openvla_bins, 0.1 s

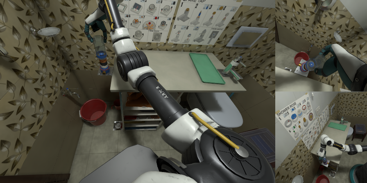R -208 -273 534, -8 62 78, -100 -6 -5, 51, tips 15 12 125, 24 78 125, 6 78 125, -10 43 56, -22 42 51. Base. Head -34 45. Camera 474, 8 -62 -78

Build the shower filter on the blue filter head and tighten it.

128 135 136 128 128 128 96 128 128 128 128 128 128 128 128 128 128 128 128 128 128 128 128 128 128 128 128
